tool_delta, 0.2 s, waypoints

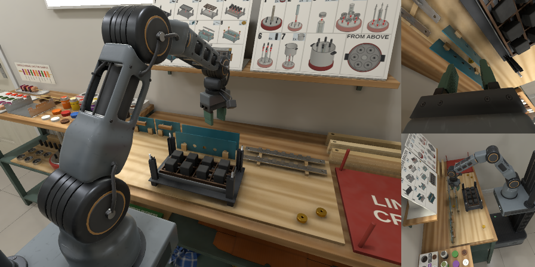R 43 369 712, 0 100 0, -80 0 -61, 46. Base. Camera 560, -1 52 85, 100 3 0

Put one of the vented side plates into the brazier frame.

R480490508500500481500 B500500500
